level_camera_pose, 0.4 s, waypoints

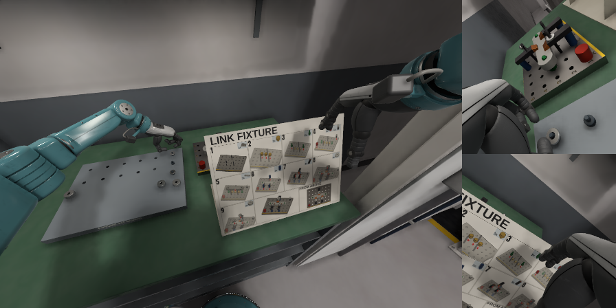R 218 199 245, 0 100 0, 3 0 100, 96, tips 15 -12 123, 21 106 124, 4 106 125. L -258 445 491, 0 100 0, -86 0 -50, 14, tips 17 -27 107, 17 -68 108, 6 -44 74. Base. Camera 497, 0 69 72, 100 0 0
R554550311500600500503500600096t500500500i500500500m500500500 L436611373500600500414500450014t500500500i500500500m500500500 B500500500

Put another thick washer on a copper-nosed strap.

L436617373500600500414500449014t501500500i500501500m500500501
